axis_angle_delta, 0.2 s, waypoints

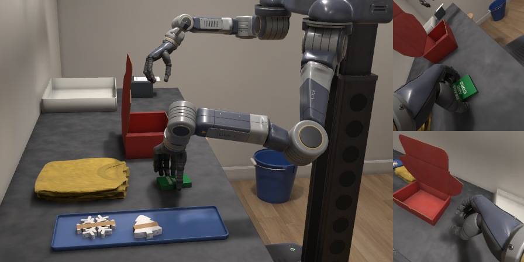R 463 -293 953, -6 42 -91, 99 13 0, 28, tips 15 25 124, 21 69 126, 4 68 125, -12 69 122, -27 71 109. L 484 229 799, 0 0 -100, -10 99 0, 70, tips 15 -4 124, 21 -89 126, 4 -90 125, -13 -90 122, -28 -90 109. Base. Camera 669 1400 1355, -19 -92 -33, -98 19 3

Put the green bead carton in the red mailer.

right position: 0.0 0.0 0.0; gripper: 2.9; thumb: 0.0 0.0 0.0; index: 0.0 0.0 0.0; middle: 0.0 0.0 0.0; ring: 0.0 0.0 0.0; little: 0.0 -0.1 0.0
left position: 0.0 0.1 -0.3; rotation: 0.42 -0.87 0.27 0.1; gripper: 7.0; thumb: 0.0 0.0 0.0; index: 0.0 0.0 0.0; middle: 0.0 0.0 0.0; ring: 0.0 0.0 0.0; little: 0.0 -0.2 -0.1
base: 0.0 0.0 0.0
